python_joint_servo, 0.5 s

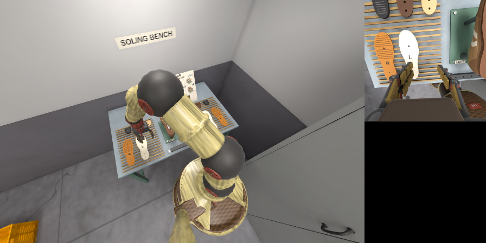R joints -29 13 35 98 -2 33 33, 479 246 141, 1 -2 -100, -5 -100 2, 69. Torso joints 287. Base. Camera 40 166 956, 48 -22 -85, -41 -91 0
arm.servo_j([-0.509, 0.232, 0.618, 1.714, -0.032, 0.577, 0.582])
arm.gripper.move(0.069)
torso.move(0.287)
base.move(0.000, 0.000, 0.000)

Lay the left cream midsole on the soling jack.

arm.servo_j([-0.621, 0.392, 0.672, 1.619, -0.012, 0.456, 0.668])
